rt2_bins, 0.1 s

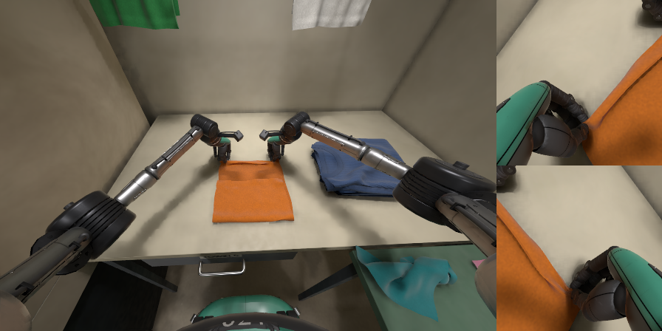R 616 -142 860, -16 -5 -99, 94 28 -17, 0, tips 16 48 121, 21 60 126, 3 56 125, -13 53 122, -27 55 109. L 616 67 861, -16 5 -99, -94 29 17, 0, tips 18 -47 121, 22 -62 126, 4 -57 124, -13 -54 122, -27 -56 109. Base. Head -3 41. Camera 119 -4 1344, 69 -4 -72, -5 -100 0

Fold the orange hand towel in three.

0 125 128 137 129 125 128 255 128 128 128 128 128 128 128 128 128 128 128 128 128 127 128 124 128 136 127 126 128 255 128 128 128 128 128 128 128 128 128 128 128 128 128 128 128 128 128 128 128 128
